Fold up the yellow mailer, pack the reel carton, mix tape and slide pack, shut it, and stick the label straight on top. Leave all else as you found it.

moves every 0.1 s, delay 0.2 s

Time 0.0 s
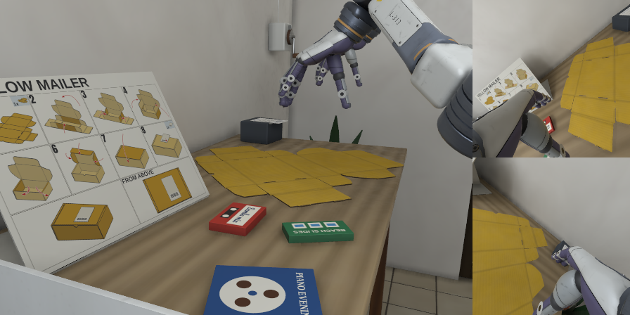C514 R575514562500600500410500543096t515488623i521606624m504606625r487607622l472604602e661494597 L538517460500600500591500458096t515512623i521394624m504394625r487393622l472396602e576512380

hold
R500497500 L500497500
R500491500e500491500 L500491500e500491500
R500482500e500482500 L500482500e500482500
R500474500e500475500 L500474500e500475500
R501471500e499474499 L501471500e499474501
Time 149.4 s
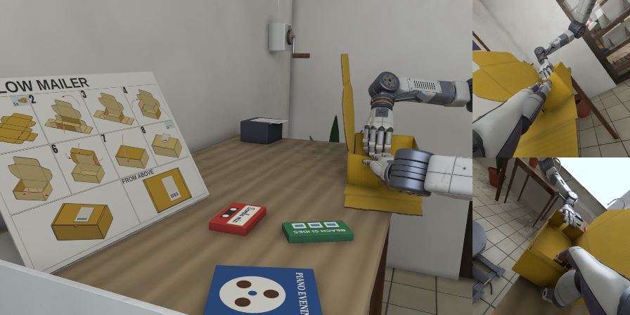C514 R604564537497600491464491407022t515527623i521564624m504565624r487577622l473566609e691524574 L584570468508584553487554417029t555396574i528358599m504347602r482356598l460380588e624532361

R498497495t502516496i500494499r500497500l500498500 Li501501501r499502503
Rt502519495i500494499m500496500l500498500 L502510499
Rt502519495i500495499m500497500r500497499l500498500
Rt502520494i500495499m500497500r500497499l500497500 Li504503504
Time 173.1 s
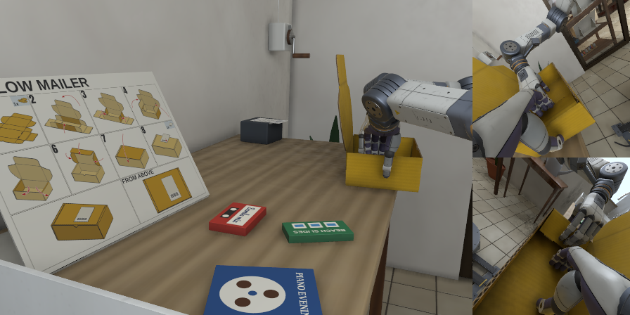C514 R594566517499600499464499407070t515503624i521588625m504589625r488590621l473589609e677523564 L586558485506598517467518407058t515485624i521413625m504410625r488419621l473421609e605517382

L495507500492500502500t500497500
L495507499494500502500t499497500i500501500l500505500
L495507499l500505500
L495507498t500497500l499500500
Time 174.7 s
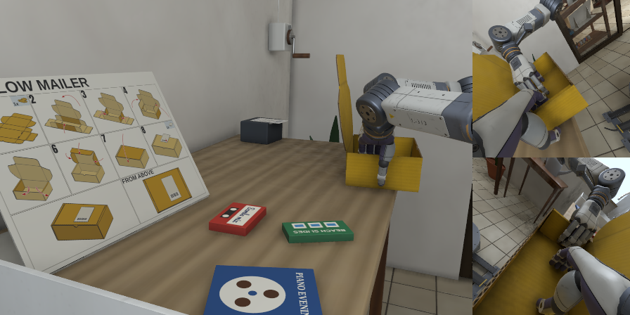C514 R594566517499600499464499407070t515503624i521588625m504589625r488590621l473589609e677523564 L582563481505599511467512406038t516471623i522418625m504417625r488418621l473416609e605517382

L497500498505500498500t500494499m500503500r500502500
L497500498504499499500t500494499i500508499m500503500
Lt500494498i500509498m500504499r500502500
Lt500494498i500510498m500504499r500502500
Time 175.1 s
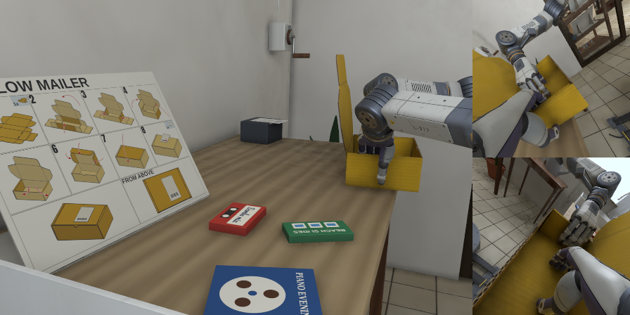C514 R594566517499600499464499407070t515503624i521588625m504589625r488590621l473589609e677523564 L582562481507598517467518407029t516465622i521422626m504420625r488420621l473416609e606519380

Lt500494498i500510498m500504499r500502500
L498501500t501495499i499510499r500502500
Lt501495499i499511499m500504500r500502500
Lt501494498i499512498m500505499r500502500
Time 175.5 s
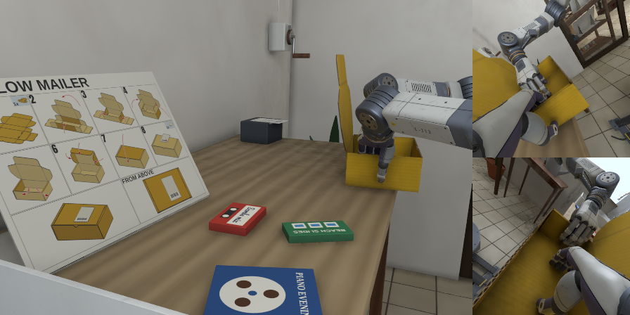C514 R594566517499600499464499407070t515504624i521588625m504589625r488590621l473589609e677523564 L582562481507598518468519407021t516459621i521424625m504423625r488422621l473416609e606519380

Lt501492497i500513498r500503500
L498501500501500499500t501491497i500514498m500505499
Lt501490496m500505499
L498501500502500499500t501488495i499514497m500506499r500503500
Lt501487495i499515497
L498501500502500499500t502486494i499516497m500506499
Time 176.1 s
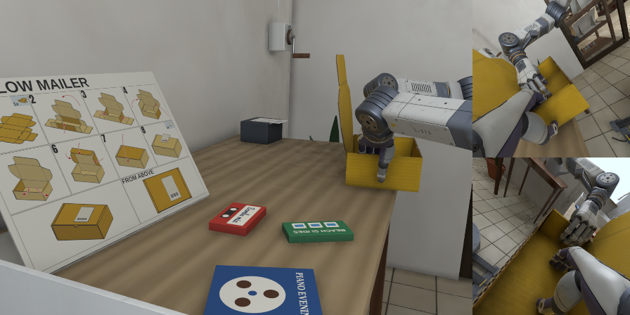C514 R594566517499600499464499407070t515503624i521588625m504589625r488590621l473589609e677523564 L582562481508598520468521408020t516459621i521425626m504424625r488424622l473416609e606520380

Lt502485494r500504499
L498501501t502484492i500517496m500507498l500501500
Lt502482492i500518496
hold
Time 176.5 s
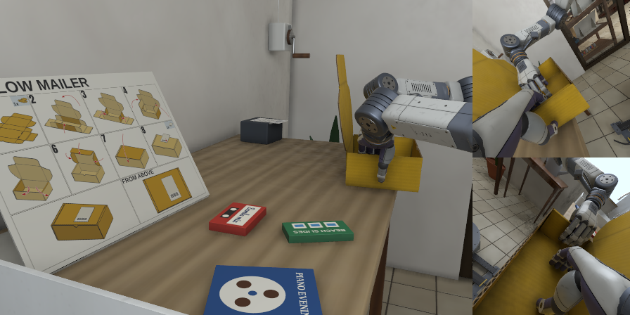C514 R594566517499600499464499407070t515503624i521588625m504589625r488590621l473589609e677523564 L582562481508598521468522408019t516459621i521425626m504424625r487425621l473416609e606520380

Lt502480491l500501500
Lt503479490i499519495m500507498
Lt503478489m500508498
hold
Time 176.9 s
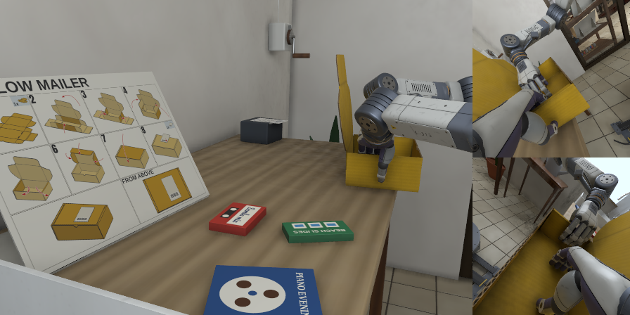C514 R594566517499600499464499407070t515503624i521588625m504589625r488590621l473589609e677523564 L582562481508598521468522408018t516459621i521426625m504425625r487425621l473417609e606520380

L498501501501500500500
L498500501502500500500
L498500501503500499500t503477489i500518496r500503500l500501500
hold
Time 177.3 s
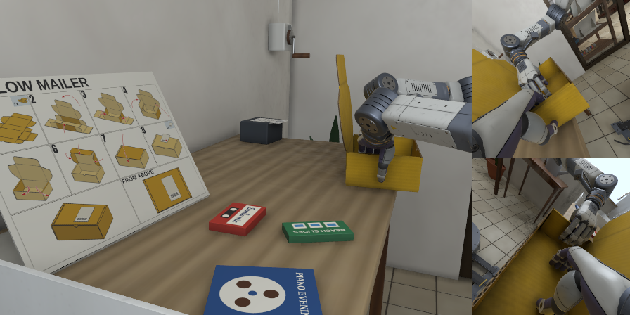C514 R594566517499600499464499407070t515503624i521588625m504588625r488590621l473589609e677523564 L582562481508597522467523408015t516458621i521428625m504427624r488427621l473418609e607520379

L498501502503500499500
L498501503503500499500t502477488i499517495m500506499r500503500
hold
L498500503
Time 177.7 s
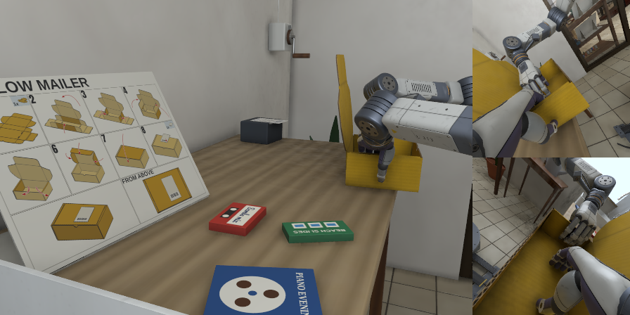C514 R594566517499600499464499407070t515503624i521587625m504588625r488590621l473589609e677523564 L582562481509596525468527409012t516457621i521431625m504429624r488429621l473418609e607522379

Lt502477488r500503499l500501500e499497499
hold
hold
hold
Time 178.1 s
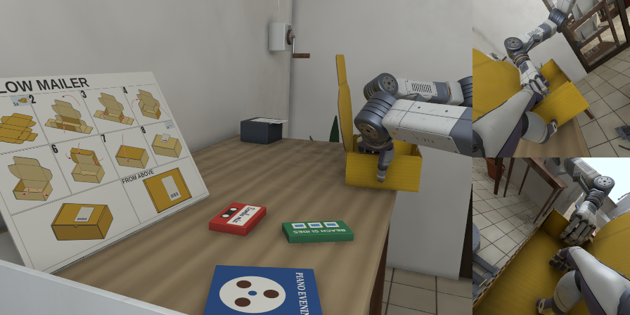C514 R594566517499600499464499407070t515503624i521587625m504588625r488590621l473589609e677523564 L581562481509596525468527409010t516457621i521432625m504431624r488430621l473419609e607521378

L499500503501499499500t502477488i499515496r500502500l500501500
L499499503502499499500
L499500503502500499500t502476488
L499500503502500499500r500502500l500501500
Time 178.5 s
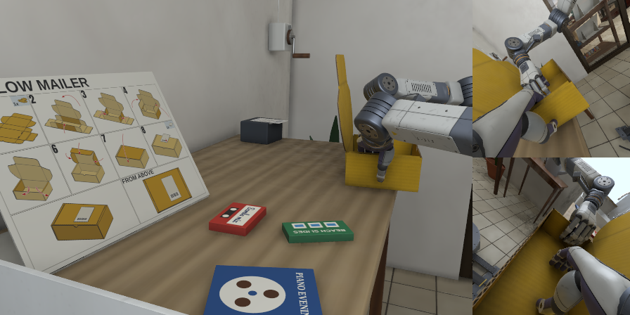C514 R594566517499600499464499407070t515503624i521587625m504588625r488590621l473589609e677523564 L581562481510596526469528409009t516456621i521433625m504431624r487430621l473420609e607521378

L499500503502500499500
L499500503502500499500
Lr500503500l500501500
L499500504
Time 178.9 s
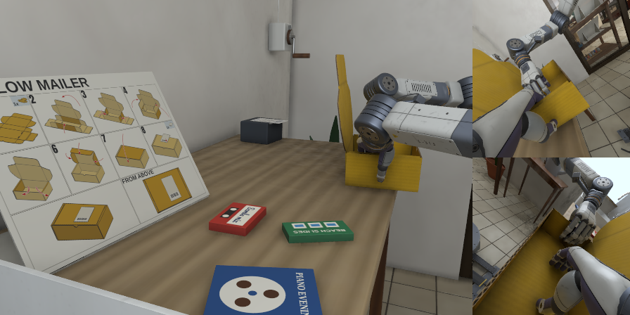C514 R594566517499600499464499407070t515503624i521587625m504588625r488590621l473589609e677523564 L581562480510595528468530410008t516456621i521433625m504431624r487431621l473420609e608522378

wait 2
L499500503t503477487r500503499l500501500
L498500502
L498499501
L498499500500500500500t502477487l500501500
L498499500
L497499499t502476487i499515495m501504499
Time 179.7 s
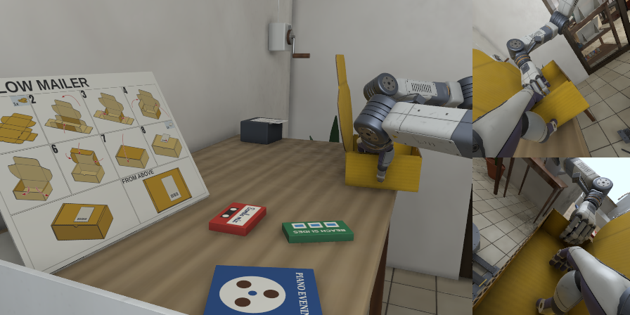C514 R594566517499600499464499407070t515503624i521587625m504588625r488590621l473589609e677523564 L581562480510596528468529410007t516455621i521433625m504432624r487432622l473421609e608522378

Ll500502500
hold
hold
L497499500500499500500
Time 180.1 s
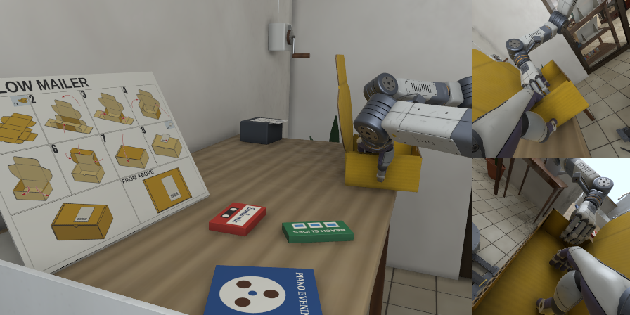C514 R594566517499600499464499407070t515503624i521588625m504589625r488590621l473589609e677523564 L581562480510596527468529410006t516454621i520434625m505432624r487432621l473422609e608522378

L497500500499499500500
L497500500498500500500
L497501500
Li500516495m500504499r501503499l500502500
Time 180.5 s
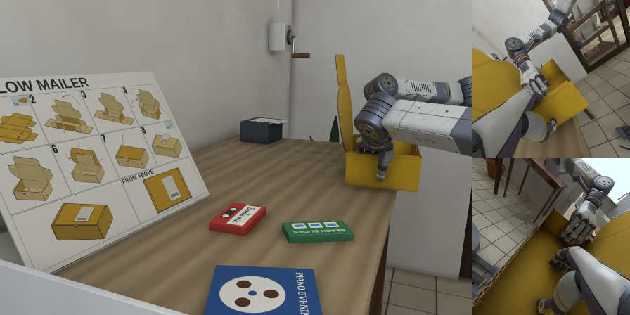C514 R594566517499600499464499407070t515503624i521588625m504589625r488590621l473589609e677523564 L581562480509596525467526409005t516454620i520434625m505433624r487432621l473423609e607521378

hold
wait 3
L498503500498499500500
L498505501497499501500
L498507502496500501500
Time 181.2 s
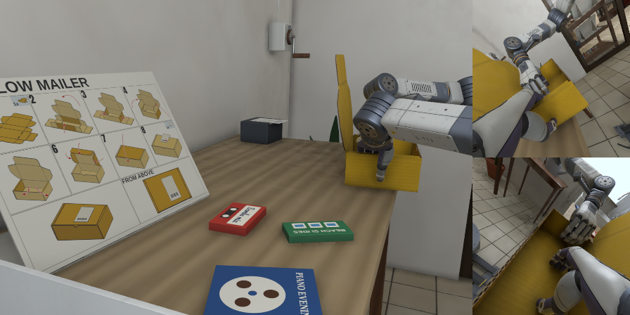C514 R594566517499600500464499407070t515503624i521588625m504589625r488590621l473589609e677523564 L581562480508597523467525409005t516453620i521434625m505433624r488432621l473424609e607521378

L498509502496500501500
L498510502495500500500
L498511502495500500500
L498512502
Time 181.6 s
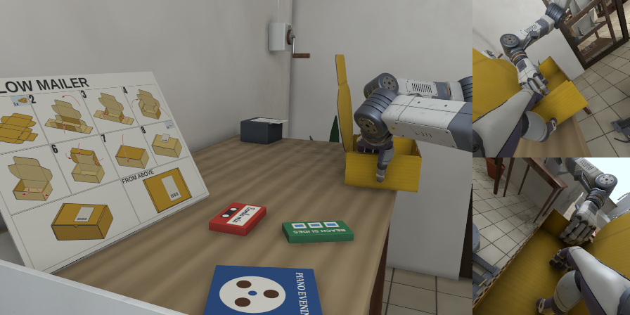C514 R594566517499600500464499407070t515503624i521588625m503588625r488590621l473589609e677523564 L581563480507598519467520408005t516453620i521434625m505433624r488432621l473424609e606519380

R500508501 Lt502477487r500502500l500502500
R500493501499500499500 L499511503497499500500
R500474500498500499500 L499512503
R501456499497503501500t500500501 L500511503496500501500t503481490i499516495m500506498r500504499l500503500
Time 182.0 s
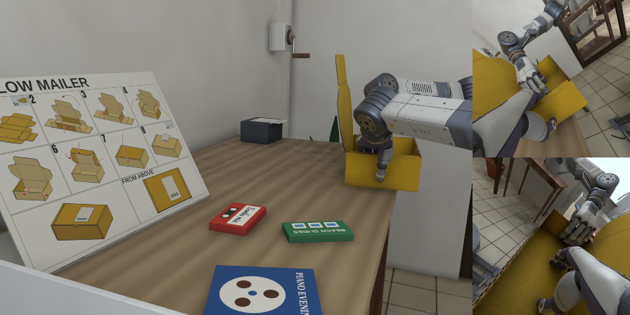C514 R594564517499600499463499407069t515505624i521589625m504589625r488590621l473589609e677523564 L581563481506598517467518407002t516451619i521434625m505433624r488433621l473426609e606519380

R504450497496505501500 L501510501496500501500
R506460497496507501500e507487513 Li499519494
R504479498
Ll500502500
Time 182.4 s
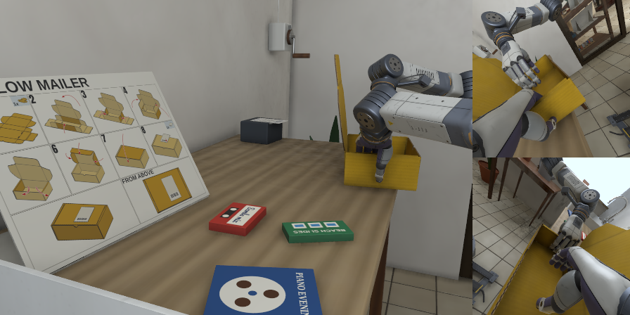C514 R596547516497600495457494410070t515504625i521589625m504589625r488590621l473589609e678518568 L581563481505599515467515407003t517451619i521433625m504433624r488433621l473428609e605518381

R499502500500500500500
hold
hold
L499501501500500500500
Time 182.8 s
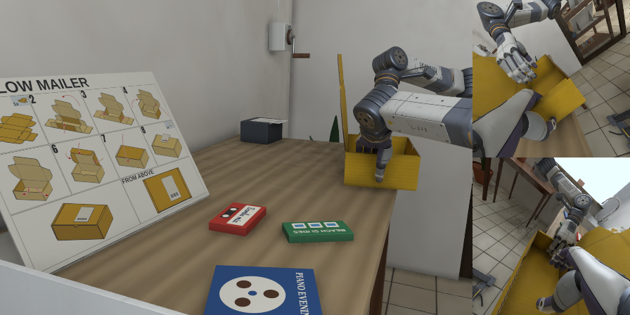C514 R596547516497600494457494410070t515504625i521589625m504589625r488590621l473589609e679518569 L581563481505599514467515407003t517451619i521433625m504433624r488433621l473430609e605518381

hold
Lt502482491l500502500
hold
hold
R504487498499504501500 L502507498
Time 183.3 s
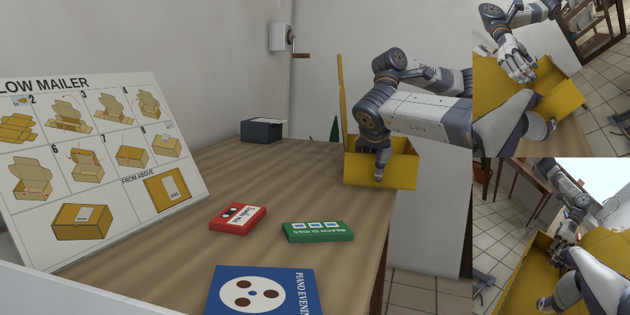C514 R596547516497600494457494410070t515504625i521589625m504589625r488590621l473589609e679518569 L580563481505599515467516407003t517451620i521433625m504433624r488433621l473431609e605518381

R508476495498509501500 L504511497
R513477487498518502500
R516488479498527501500 L504511498499500499500
R517496473499532501500
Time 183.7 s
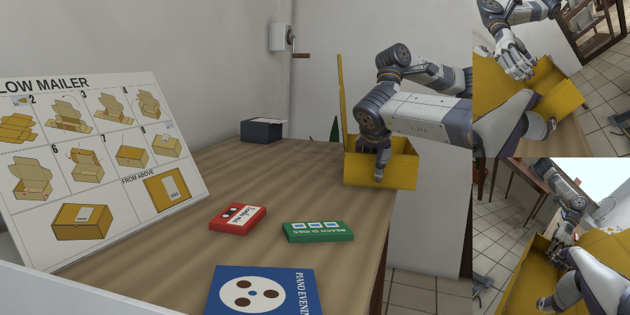C514 R598541515496600493450492414070t515504625i521589625m504589625r488590621l473589609e682516572 L581564481504599516467516407003t516451620i520433625m504433624r488433621l473431609e605519381

R517496471499533501500
R516496468499533501500 Lt503481489i500518494l500502500
R514497468498533500500
R509500464499533500500
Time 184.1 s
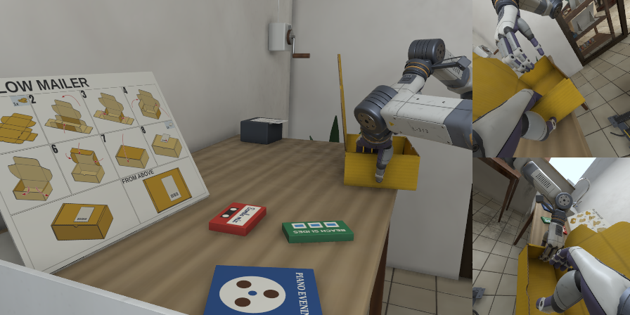C514 R604538504491599495419490442070t515504625i521589625m504589625r488590621l473589609e685518573 L581564481505599516468517407003t516451620i520433625m504433624r488433621l473431609e605519381

R503503461500534499500
R494509454500534497500
R488513452500532496500
R490511467501520497500
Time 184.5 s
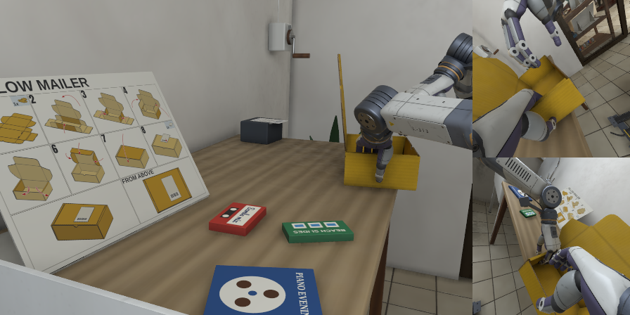C514 R607539487490600499401490490070t515504625i521589625m504589625r488590621l473589609e672522560 L581564481505599516467516407003t516451619i521433625m504433624r488433621l472432609e605519381

R495505486501509499500
hold
hold
hold
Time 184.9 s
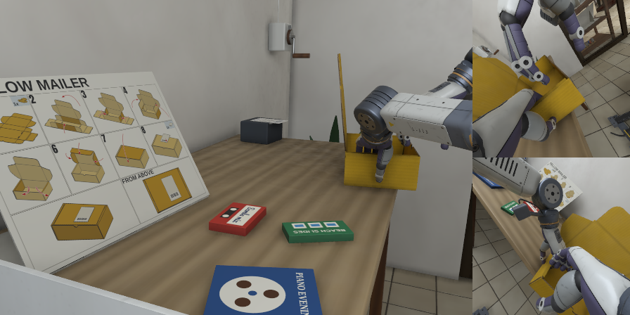C514 R604541479492600501401492508070t515504625i521589625m504589625r488590621l473589609e664524549 L581564481505599516467516407003t516451619i521433625m504433624r488433621l472432609e605519381

R496496524500487500500t500509500i500487501m500488500r500488500l500490500 L503508500497499500500
R493492548500474500500 L504507502495498500500
R492490564500466501500t500509500i500488500m500488500r500488500l500491499 L504505504494497501500
R493492562499465501500t500509499i500494499r500494500l499493499 L504503506495496501500
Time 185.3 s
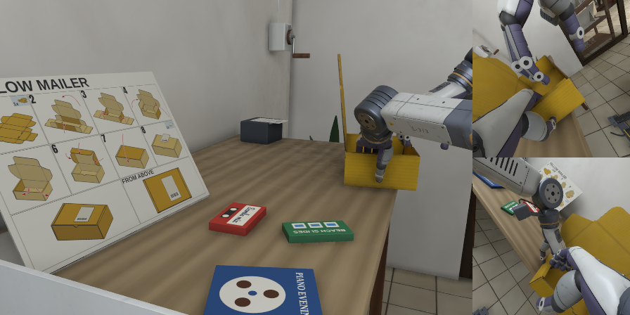C514 R604541484493600500400493498059t515509625i521582626m504583626r488583622l473583610e670522558 L581564481504599515468515406003t516451619i521433625m504433624r488433621l472432609e605518381

R493495558499466501500t500509500i500494500m500494500r500495500l499496500 L503502504495496501500
R494497555499466501500t500499500i500498500m500499500r500495500l500496500 L502501504496497501500
R494500555499466501500t500507499i500493499m500495499 L501501503497498500500
R495501554498467501500t500504500i500499500m500497500
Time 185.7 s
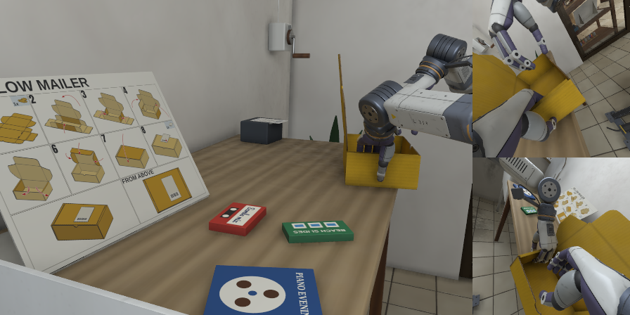C514 R602538509493600496415492448038t515519625i521572626m504573626r488573622l472574609e686517574 L582563483502600508473508404003t517452620i521433625m504433624r488433621l473433609e604517382

R495502553499466500500t501511498i500495499m500497499
R495504550499466500500t500501500i500502500m500500501
R493511547500466500500m500501500
R492516541501468500500
